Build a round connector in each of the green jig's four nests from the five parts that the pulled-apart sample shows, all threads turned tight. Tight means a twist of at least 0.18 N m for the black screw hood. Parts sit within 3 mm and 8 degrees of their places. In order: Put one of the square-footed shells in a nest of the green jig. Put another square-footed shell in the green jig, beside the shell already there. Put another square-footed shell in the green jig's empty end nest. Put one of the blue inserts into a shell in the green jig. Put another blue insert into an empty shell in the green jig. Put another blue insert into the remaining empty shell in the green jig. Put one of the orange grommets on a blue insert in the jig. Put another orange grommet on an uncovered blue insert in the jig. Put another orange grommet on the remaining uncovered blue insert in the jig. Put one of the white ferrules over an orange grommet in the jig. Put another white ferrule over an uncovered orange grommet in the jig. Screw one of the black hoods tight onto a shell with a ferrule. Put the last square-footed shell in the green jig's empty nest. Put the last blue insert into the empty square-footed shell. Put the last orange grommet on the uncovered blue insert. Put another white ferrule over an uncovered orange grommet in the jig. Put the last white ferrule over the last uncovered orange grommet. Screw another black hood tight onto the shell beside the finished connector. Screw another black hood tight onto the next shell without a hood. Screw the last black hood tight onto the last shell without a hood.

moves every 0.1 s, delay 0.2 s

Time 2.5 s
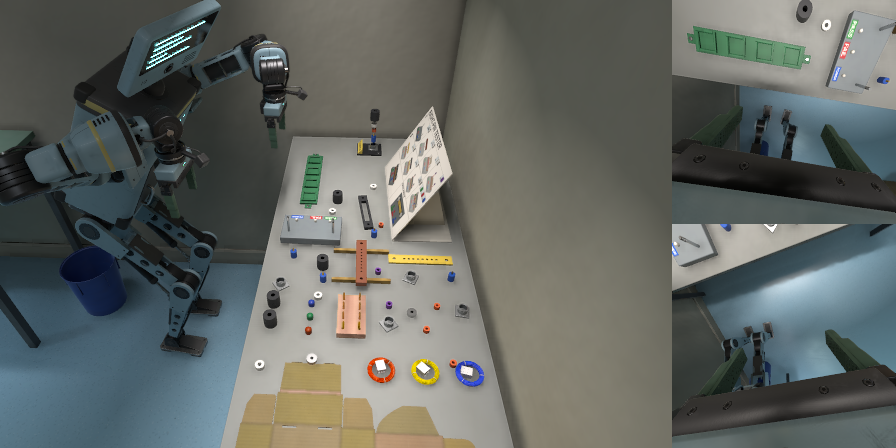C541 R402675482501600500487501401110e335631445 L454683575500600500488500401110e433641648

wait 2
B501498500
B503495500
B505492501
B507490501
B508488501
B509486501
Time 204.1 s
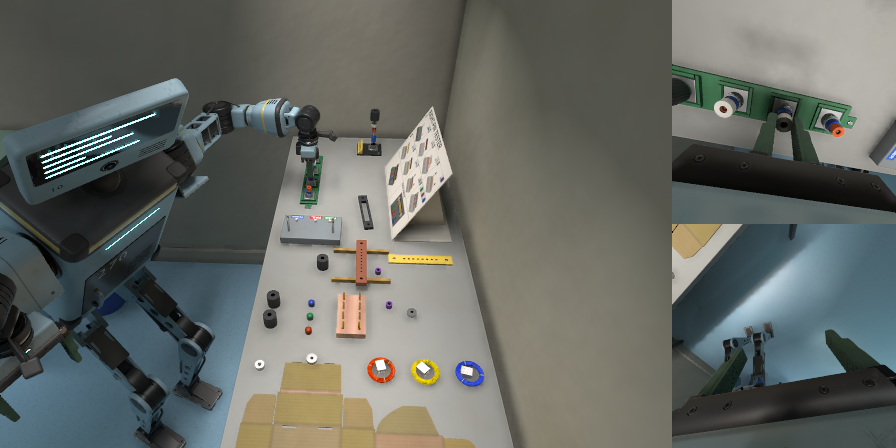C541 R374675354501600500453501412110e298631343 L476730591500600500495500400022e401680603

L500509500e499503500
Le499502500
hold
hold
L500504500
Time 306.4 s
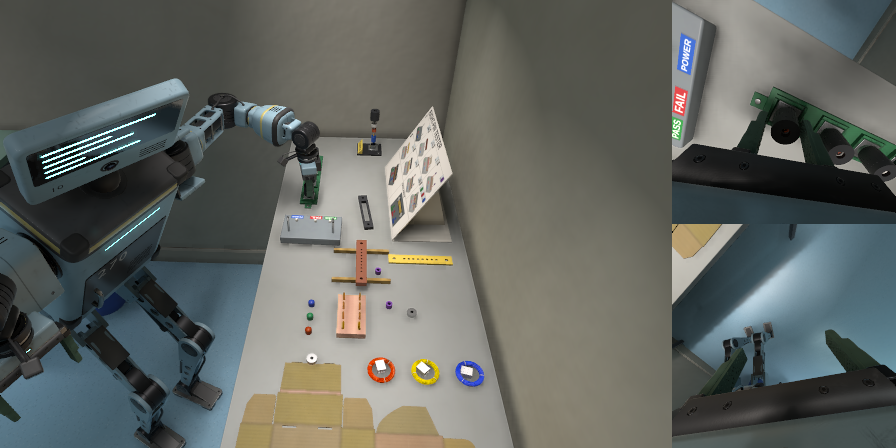C541 R374675354501600500453501412110e298631343 L476734571500600500483500599045e405673603

L500478500
L499467500
L497460498501500500535
L494461497
L491467495e500504501
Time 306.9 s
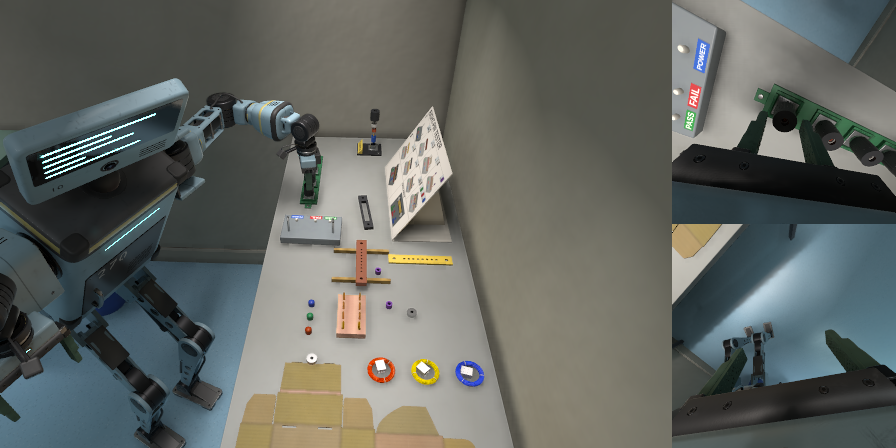C541 R374675354501600500453501412110e298631343 L475723571500600500483500599045e405672603

L487477493e496504500
L483485490e492497501
L478493488e487494503
L475498486e485497503
L479500488e488498502
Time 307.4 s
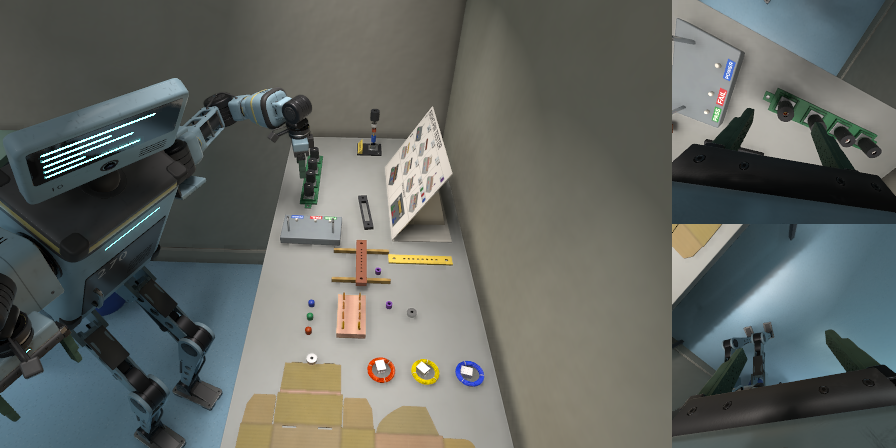C541 R374675354501600500453501412110e298631343 L469709568500600500483500599080e403673603

L486500492e492496501
L494500496
hold
hold
hold
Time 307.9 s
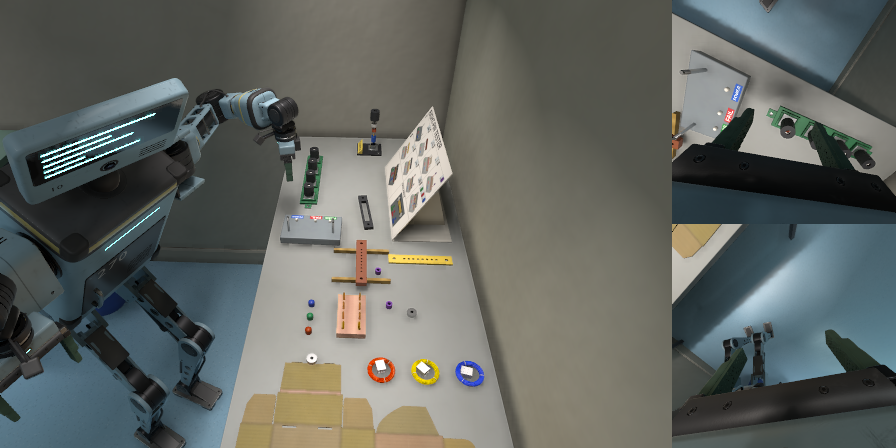C541 R374675354501600500453501412110e298631342 L460709563500600500483500599080e398671604

hold
hold
hold
hold
hold
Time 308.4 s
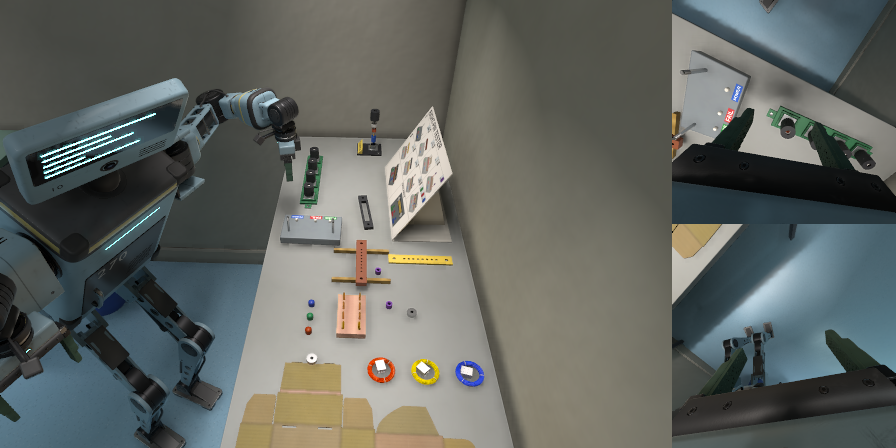C541 R374675354501600500453501412110e298631343 L460709563500600500483500599080e398671604

hold
hold
hold
hold
hold
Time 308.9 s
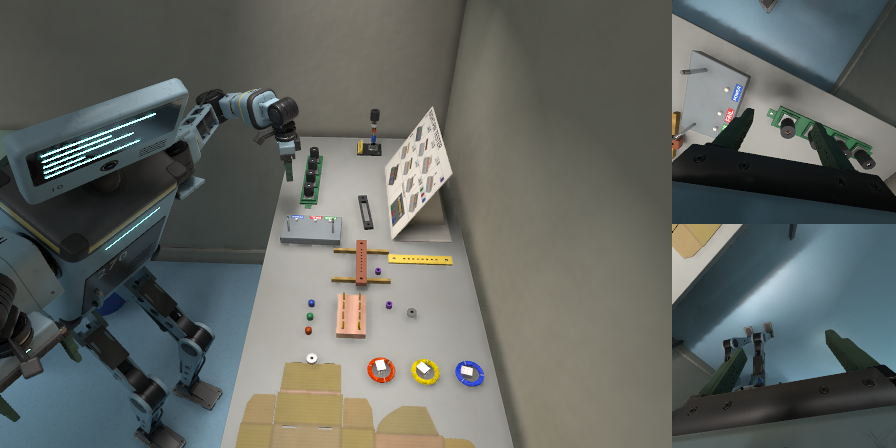C541 R374675354501600500453501412110e298631343 L460709563500600500483500599080e398671604

done
